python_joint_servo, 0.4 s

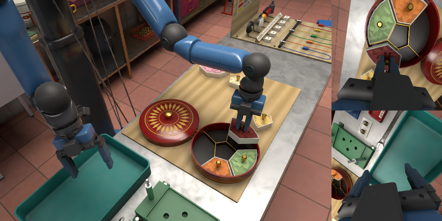R joints 8 1 129 0 -110 32, 464 -266 173, 34 -4 -94, -61 -77 -18, 94. L joints -1 40 60 6 -98 -70, 669 182 112, 4 -11 -99, -95 -30 0, 15. Torso joints 706. Camera 903 -362 747, -53 47 -70, 72 69 -8
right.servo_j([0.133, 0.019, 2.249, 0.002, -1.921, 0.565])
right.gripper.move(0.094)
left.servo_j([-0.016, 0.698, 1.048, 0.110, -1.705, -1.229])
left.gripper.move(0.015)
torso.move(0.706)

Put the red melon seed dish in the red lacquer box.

left.servo_j([-0.017, 0.695, 0.931, 0.104, -1.586, -1.244])
left.gripper.move(0.000)
